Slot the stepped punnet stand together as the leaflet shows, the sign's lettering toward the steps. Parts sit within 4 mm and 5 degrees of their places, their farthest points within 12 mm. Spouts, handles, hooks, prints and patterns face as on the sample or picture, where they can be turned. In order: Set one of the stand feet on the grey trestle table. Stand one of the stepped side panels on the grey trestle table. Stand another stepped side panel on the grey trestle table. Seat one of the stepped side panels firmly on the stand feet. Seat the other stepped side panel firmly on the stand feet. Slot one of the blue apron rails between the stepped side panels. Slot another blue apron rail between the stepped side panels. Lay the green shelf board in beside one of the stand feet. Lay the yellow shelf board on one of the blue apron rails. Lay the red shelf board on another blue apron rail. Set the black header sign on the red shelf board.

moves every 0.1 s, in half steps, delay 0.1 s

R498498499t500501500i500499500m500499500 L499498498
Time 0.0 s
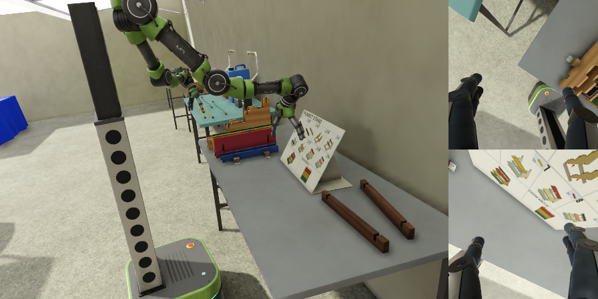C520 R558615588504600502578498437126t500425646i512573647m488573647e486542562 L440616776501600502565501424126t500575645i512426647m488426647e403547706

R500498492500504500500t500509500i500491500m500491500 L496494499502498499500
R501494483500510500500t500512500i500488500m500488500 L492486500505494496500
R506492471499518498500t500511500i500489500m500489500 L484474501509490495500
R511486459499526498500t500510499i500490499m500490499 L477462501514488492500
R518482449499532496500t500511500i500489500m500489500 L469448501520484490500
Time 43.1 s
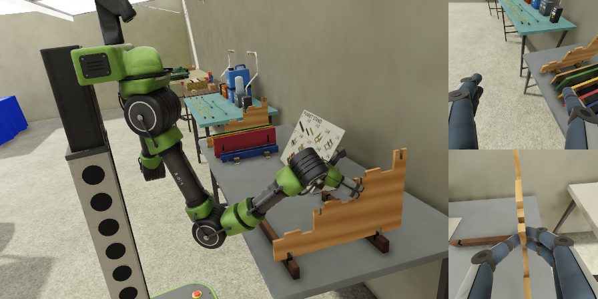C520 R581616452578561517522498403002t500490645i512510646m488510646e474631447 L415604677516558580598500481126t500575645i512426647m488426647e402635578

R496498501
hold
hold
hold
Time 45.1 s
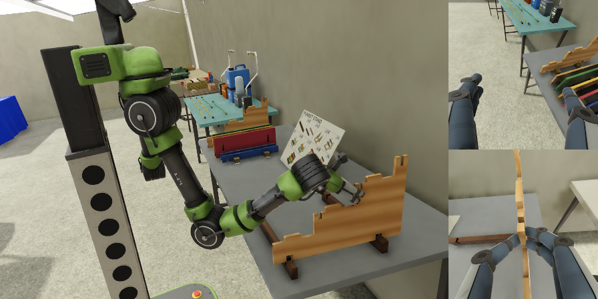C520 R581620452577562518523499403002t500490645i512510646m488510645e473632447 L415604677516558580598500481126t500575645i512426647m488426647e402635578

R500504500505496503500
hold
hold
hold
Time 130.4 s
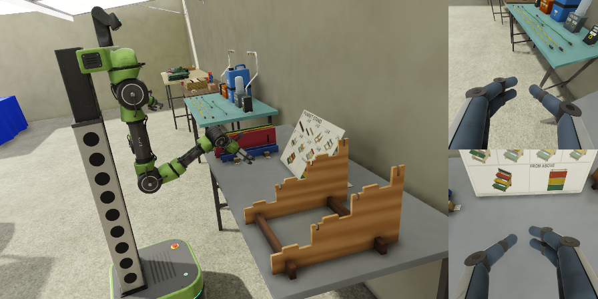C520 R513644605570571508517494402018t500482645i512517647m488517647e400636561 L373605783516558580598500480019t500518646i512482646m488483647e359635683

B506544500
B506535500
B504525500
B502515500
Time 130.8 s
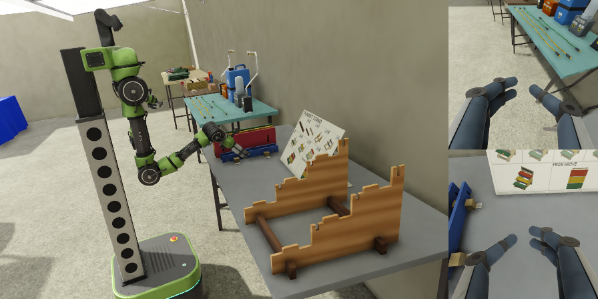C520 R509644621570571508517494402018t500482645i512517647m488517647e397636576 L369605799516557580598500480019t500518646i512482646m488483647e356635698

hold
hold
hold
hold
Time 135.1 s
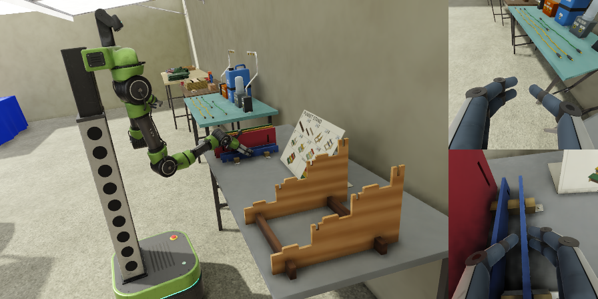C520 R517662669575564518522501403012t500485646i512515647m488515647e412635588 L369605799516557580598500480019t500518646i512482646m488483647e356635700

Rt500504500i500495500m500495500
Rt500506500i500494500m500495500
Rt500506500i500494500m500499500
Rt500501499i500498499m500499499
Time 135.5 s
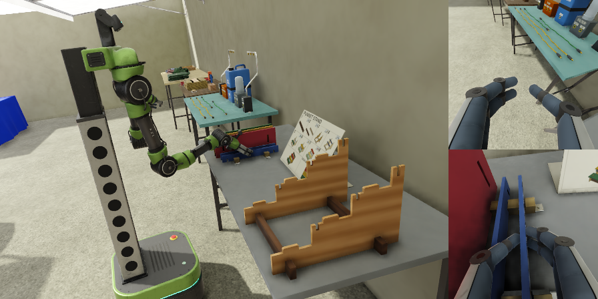C520 R517662669575564517522501402006t500489646i512511648m488512647e412635588 L369605799516557580598500480019t500518646i512482646m488483647e356635700

Rt500511494i500490495m500490496
R499500498t500522487i500482491m500481491
Rt500529481i500476487m500476487
Rt500528483m500477488
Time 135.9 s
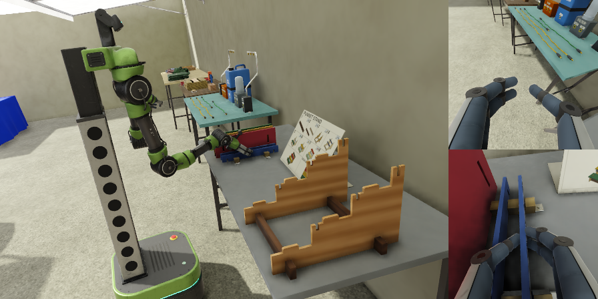C520 R517662669575564517522500402002t500491644i512510646m488510646e412635588 L369605799516557580598500480019t500518646i512482646m488483647e356635700

Rm500477488
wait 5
R498488499
R498472499
R499458498
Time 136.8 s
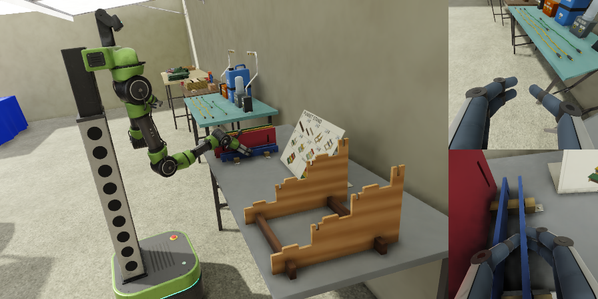C520 R517661669575564517522500402002t500491644i512510646m488510646e412635588 L369605799516557580598500480019t500518646i512482646m488483647e356635700

R499452498500500500500
R499460498
hold
hold
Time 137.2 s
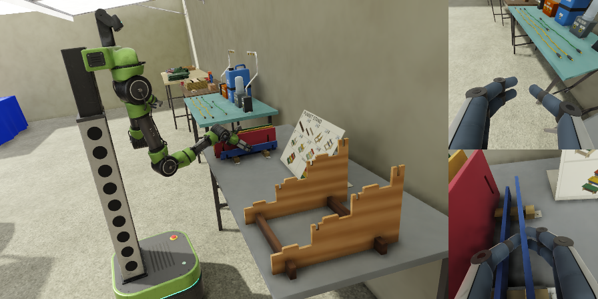C520 R517654669575564517522500402002t500491644i512510646m488510646e413635589 L369605799516557580598500480019t500518646i512482646m488483647e356635700

R499496498
hold
hold
R498482494
R498466488500502500500
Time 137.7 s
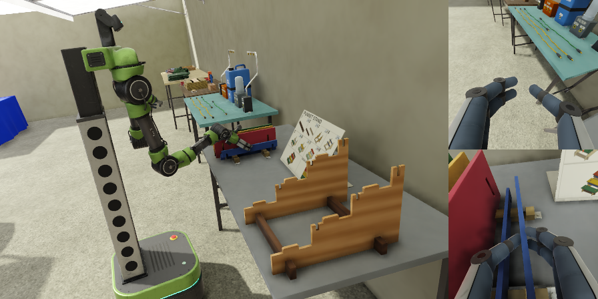C520 R517654669575564517522500402002t500491644i512510646m488510646e413635589 L369605799516557580598500480019t500518646i512482646m488483647e356635700

R499454463497504503500t500526484i500475486
R500454431495510506500
R503462397494514508500
R506468375494520508500
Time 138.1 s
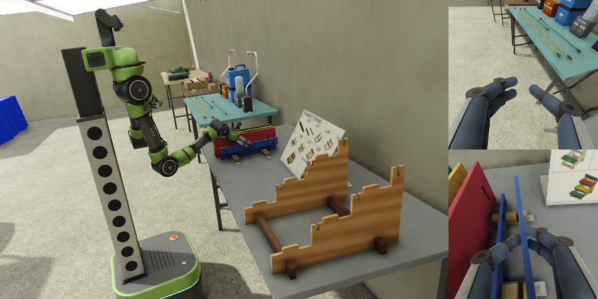C520 R517647660574566513518499402002t500491644i512510646m488510646e412635587 L369605799516557580598500480019t500518646i512482646m488483647e356635700

R507472364494522508500
R508474360494526508500
R508472360496528507500
R508470360496530507500
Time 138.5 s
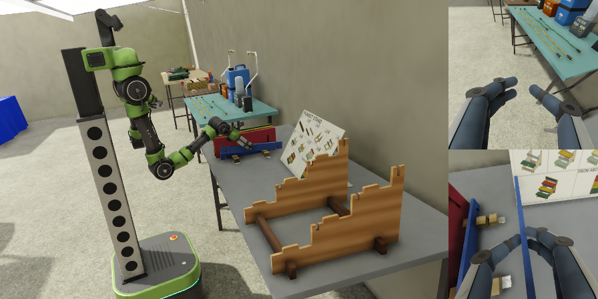C520 R519642637571570501505497400002t500491644i512510646m488510646e409636583 L369605799516557580598500480019t500518646i512482646m488483647e356635700

R508466360497532505500
R506462360499532502500
R504460361501534502500
R504458361500536500500
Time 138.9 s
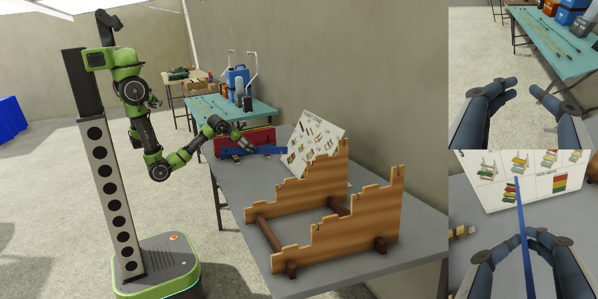C520 R520637614569572488487496401002t500491644i512510646m488510646e407636580 L369605799516557580598500480019t500518646i512482646m488483647e356635700

R505456363502538499500
R505454363501538498500
R505454363501538498500
R505454365499538496500
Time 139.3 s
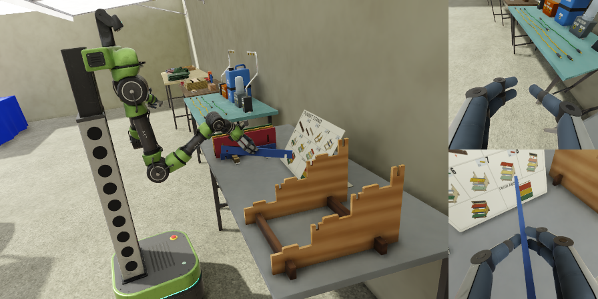C520 R521630591565572475467497406002t500491644i512510646m488511646e407636579 L369605799516557580598500480019t500518646i512482646m488483647e356635700

R505454365498540494500
R505456365498540494500
R507456364496542495500t500525485m500476488
R509458364496540495500
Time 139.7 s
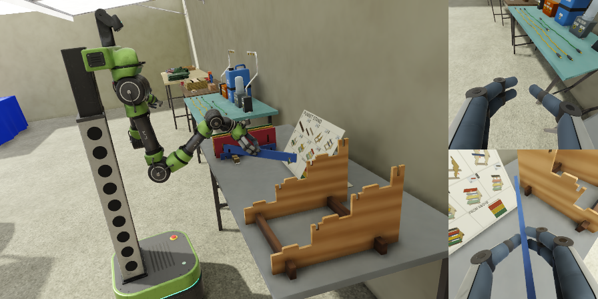C520 R522622568560570461447498416002t500491644i512510646m488511646e411636578 L369605799516557580598500480019t500518646i512482646m488483647e356635700

R511462363494540495500
R515466362493540496500
R519470361491540498500
R523474362490540501500
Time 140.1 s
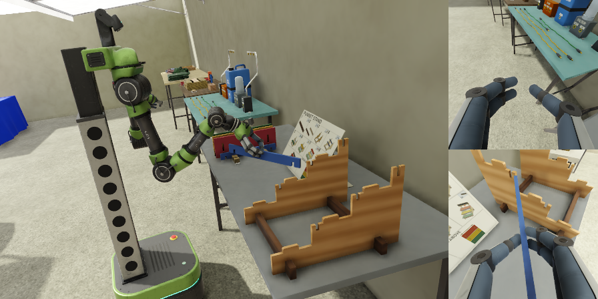C520 R525617545550567446429497430002t500491644i512510646m488511646e419634575 L369604799516557580598500480019t500518646i512482646m488483647e356635700

R530482362489538503500
R534488362487536506500
R540494363488536508500
R545498363488534510500
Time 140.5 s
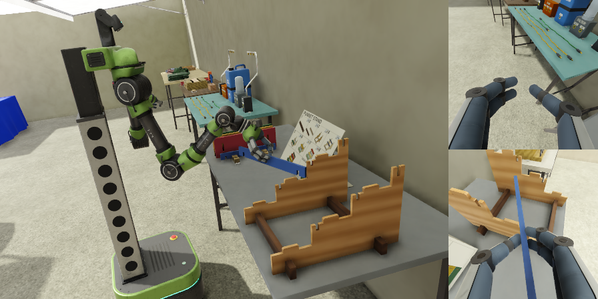C520 R530614522535565432416491447002t500491644i512510646m488511646e431631569 L369604799516557580598500480019t500518646i512482646m488483647e356635700

R547504365488534510500
R548506367492534509500
R546506367496536501500
R543504370500536494500
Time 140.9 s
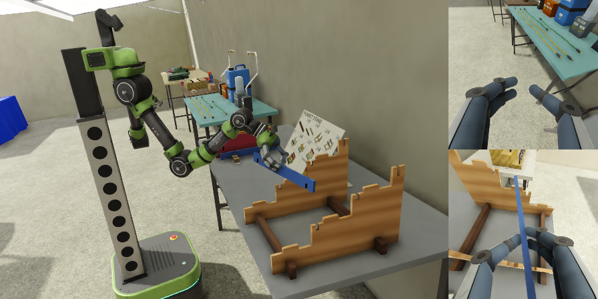C520 R538615497515563424406484468002t500491644i512510646m488511646e443624561 L369604799516557580598500480019t500518646i512482646m488483647e356635700

R533510381502532485500
R525516401504528480500
R515534433503520482500
R508550462502512487500
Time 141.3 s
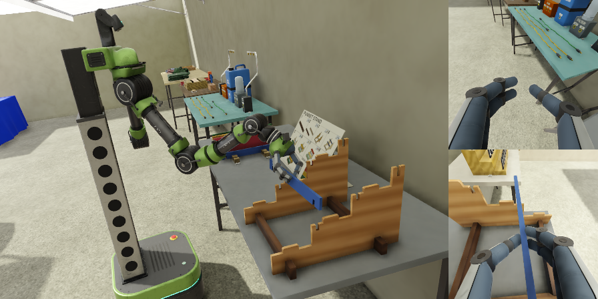C520 R542618482509563423402493482002t500491644i512510646m488511646e449618554 L369604799516557580598500480019t500518646i512482646m488483647e356635700

R502556485
R499548496
R500530500
hold
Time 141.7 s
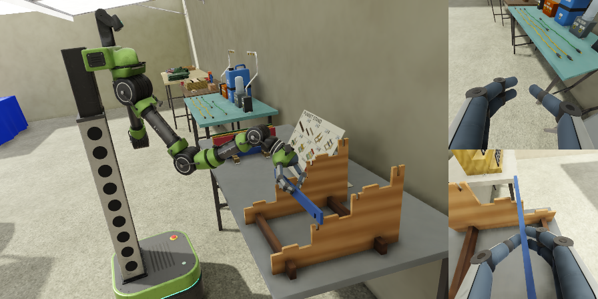C520 R543626479509563423401496484002t500491644i512510646m488511646e447620555 L369604799516557580598500480019t500518646i512482646m488483647e356635700

R498504501
Rt500525486i500474485m500476487
hold
hold
hold
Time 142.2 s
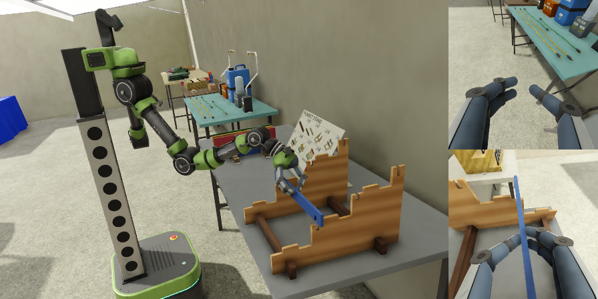C520 R543627480510563423401496484002t500491644i512510646m488511646e447620555 L369604799516557580598500480019t500518646i512482646m488483647e356635700

hold
R499498502
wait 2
R499500504502500499500
R500502506
R500504506
R499506504
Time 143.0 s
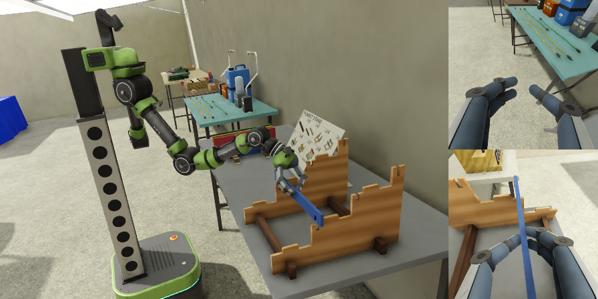C520 R543628481510564423401496484002t500491644i512510646m488511646e447620555 L369604799516557580598500480019t500518646i512482646m488483647e356635700

R499510502
R498512501
R498514501
R498514499
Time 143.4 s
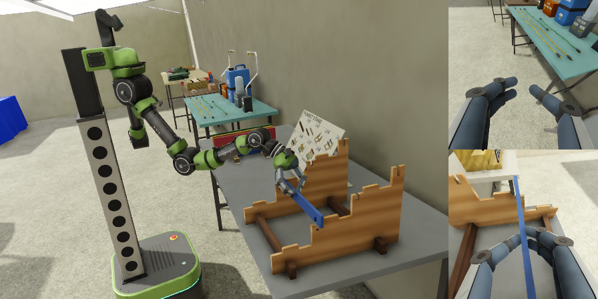C520 R543629481510564424401496484002t500491644i512510646m488511646e446621556 L369604799516557580598500480019t500518646i512482646m488483647e356635700

hold
hold
Rt500524487m500475487
hold
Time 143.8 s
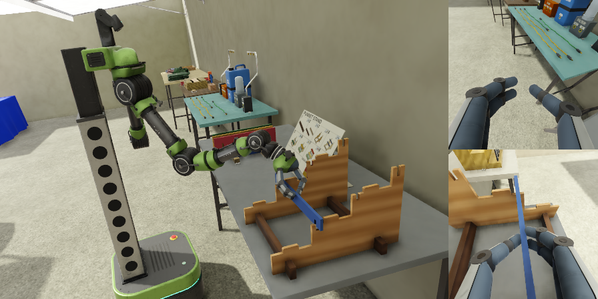C520 R543631481510564423401496484002t500491644i512510646m488510646e446621556 L369604799516557580598500480019t500518646i512482646m488483647e356635700

hold
R498502501
R498504499
R498510499501500502500
R498514499
R498516501
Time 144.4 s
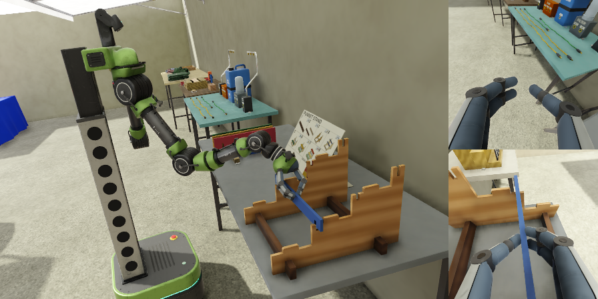C520 R543632481509564424401495484002t500491644i512510646m488510646e446621556 L369604799516557580598500480019t500518646i512482646m488483647e356635700

R498518501
R498516501
R498514499
R498510499
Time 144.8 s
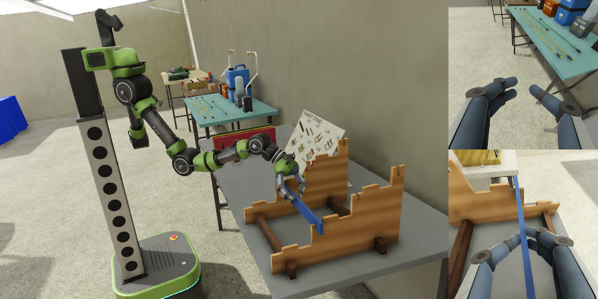C520 R543635481509564423401495484002t500491644i512510646m488510646e445621556 L369604799516557580598500480019t500518646i512482646m488483647e356635700

hold
R498508501
hold
hold
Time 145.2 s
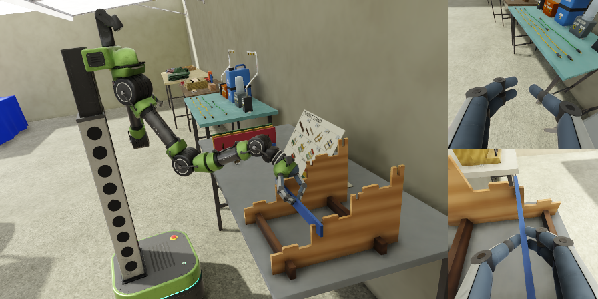C520 R543636481509564424401495484002t500491644i512510646m488510646e445621556 L369604799516557580598500480019t500518646i512482646m488483647e356635700

hold
hold
R498496501
hold
R498496501
hold
R498496501
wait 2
R498506501
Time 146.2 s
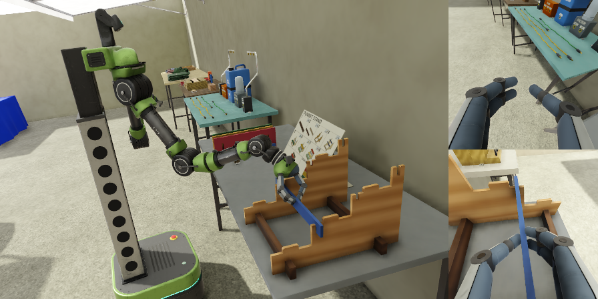C520 R543636481509564424401495484002t500491644i512510646m488510646e445621556 L369604799516557580598500480019t500518646i512482646m488483647e356635700

R498514501
R498522499
R498524499
R498516499
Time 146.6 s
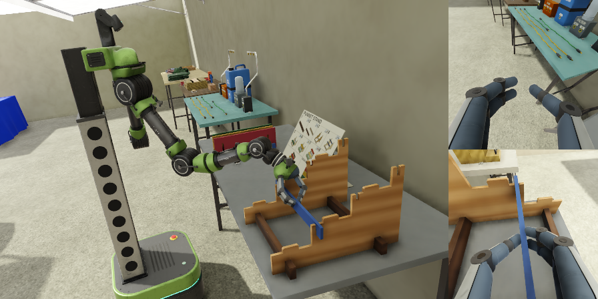C520 R543639481509564424401495484002t500491644i512510646m488510646e445622556 L369604799516557580598500480019t500518646i512482646m488483647e356635700

hold
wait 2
R498500501t500513494i500486493m500487494
R497496503t500499500i500499500m500499500
Rt500499500i500501500m500501500
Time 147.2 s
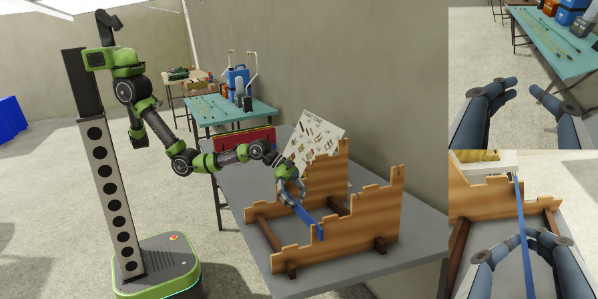C520 R543639481509564424401495484005t500489645i512511647m488511647e445622556 L369604799516557580598500480019t500518646i512482646m488483647e356635700

Rt500498500i500503500m500503500
Rt500497500i500503500m500504500
R497494503t500492500i500508500m500508500
R496486514t500483500i500515500m500514500
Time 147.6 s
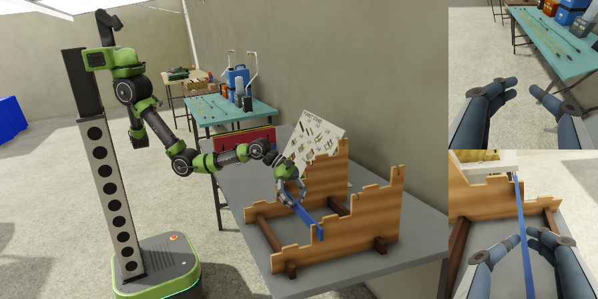C520 R543639481509564424401495484012t500485645i512514647m488515647e444622557 L369604799516557580598500480019t500518646i512482646m488483647e356635700

R492474528t500486501m500513500
R489464541
R486456552
R486452565501496498500
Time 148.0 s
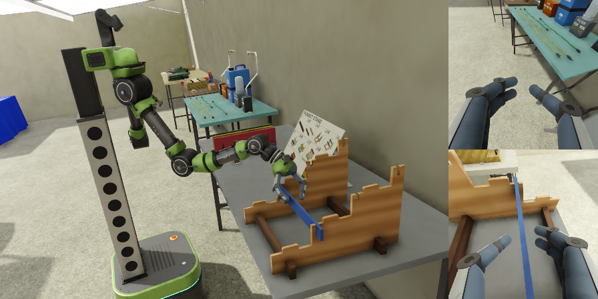C520 R542634487509564424401495484039t500472646i512527647m488528647e443623559 L369604799516557580598500480019t500518646i512482646m488483647e356635700

R482450579501494498500
R478454601503486495500
R475460618507480496500
R471474634509472495500
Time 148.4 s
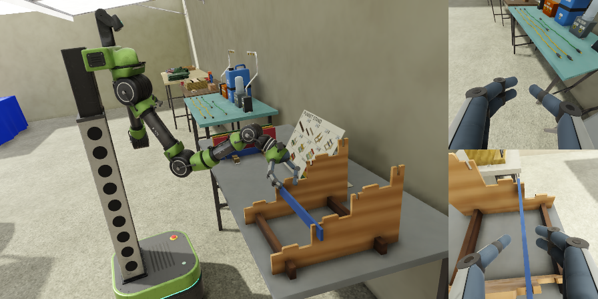C520 R538626505517565426403498476039t500471646i512528647m488528647e439627565 L369604799516557580598500480019t500518646i512482646m488483647e356635700

R468486639510466497500
R465498640510462497500
R463506641510460499500
R460512639512460498500
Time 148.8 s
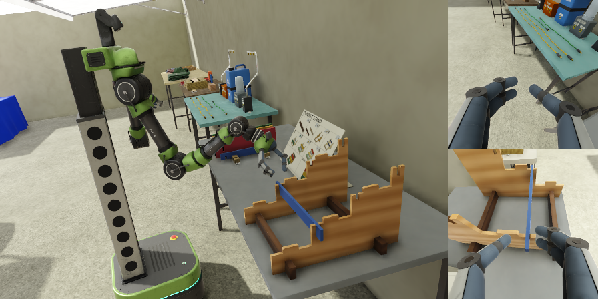C520 R533626528533568435410502456039t500471646i512528647m488528647e428632571 L369604799516557580598500480019t500518646i512482646m488483647e356635700

R458516638510458499500
R455518637510458499500
R453520635510456499500
R451520636510456499500
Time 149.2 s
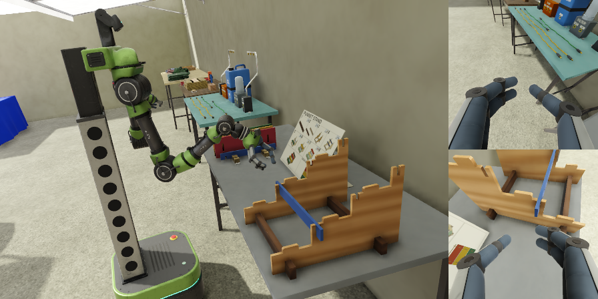C520 R526629551548571449423505436039t500471646i512528647m488528647e415635576 L369604799516557580598500480019t500518646i512482646m488483647e356635700

R448520634508454498500
R450520634508454498500
R450520634505454496500
R455520635507454496500
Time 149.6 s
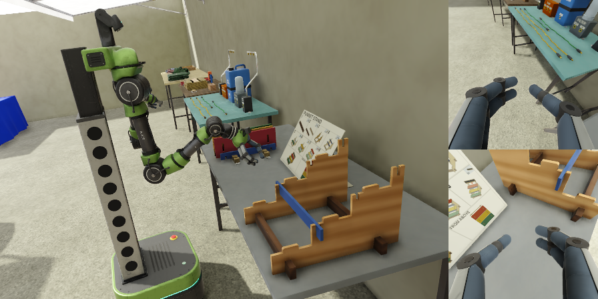C520 R518632574560572465442508419039t500471646i512528647m488528647e402636578 L369604799516557580598500480019t500518646i512482646m488483647e356635700

R457520636505454494500
R460518637504452493500
R464518638504452493500
R468518639506452492500
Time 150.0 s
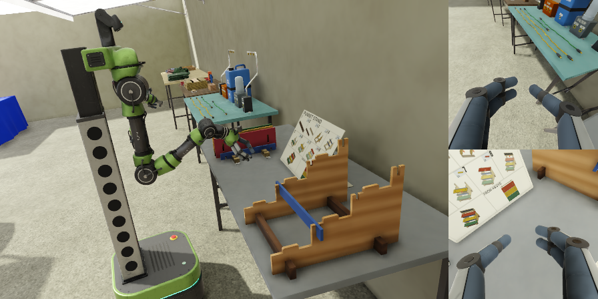C520 R513635594569570481463511408039t500471646i512528647m488528647e392636577 L369605799516557580598500480019t500518646i512482646m488483647e356635700

R475518639505452490500
R477522640503454491500
R481522639503454491500
R481524639504454493500
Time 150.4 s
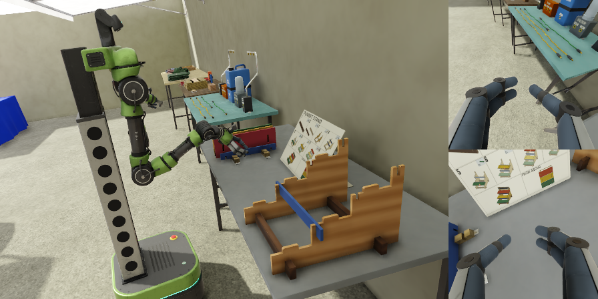C520 R509638618574567501489514402039t500471646i512528647m488528647e390636575 L369605799516557580598500480019t500518646i512482646m488483647e356635700

R483524639504456493500
R481526639505456494500
R481528639507456494500
R479530638507458496500
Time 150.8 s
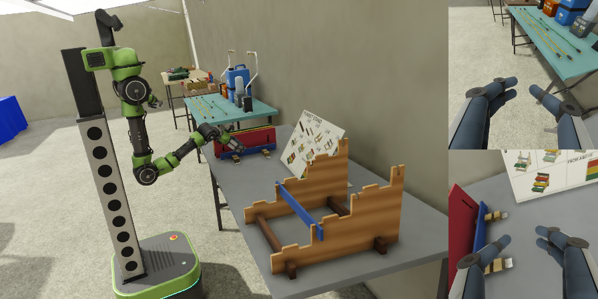C520 R505643645574563524517516403039t500471646i512528647m488528647e394636576 L369605799516557580598500480019t500518646i512482646m488483647e356635700

R481534637506458498500
R486538634506460498500
R494544627506462500500
R511548601506472500500
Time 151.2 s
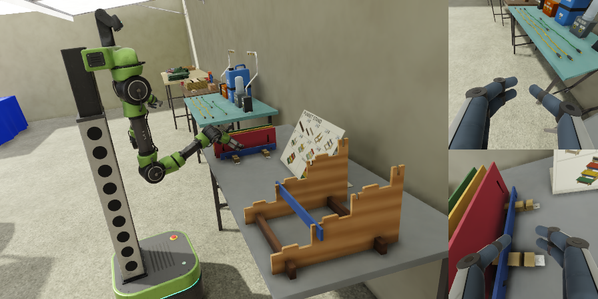C520 R503649667567562541538519409039t500471646i512528647m488528647e402636580 L369605799516557580598500480019t500518646i512482646m488483647e356635700

R529552571504480501500
R539546539
R537536518
R523520506
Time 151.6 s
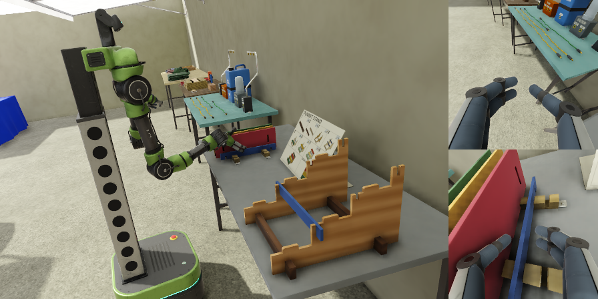C520 R508656675564561546544520412039t500471646i512528647m488528647e409636585 L369605799516557580598500480019t500518646i512482646m488483647e356635700

R511508501
hold
hold
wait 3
R501500496
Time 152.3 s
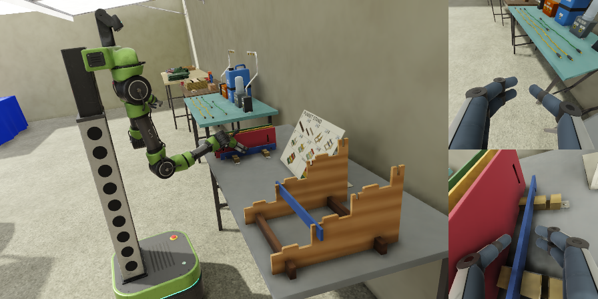C520 R510657675564561546544520412039t500471646i512528647m488528647e410636586 L369605799516557580598500480019t500518646i512482646m488483647e356635700

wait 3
R499500498
hold
hold
R510506499
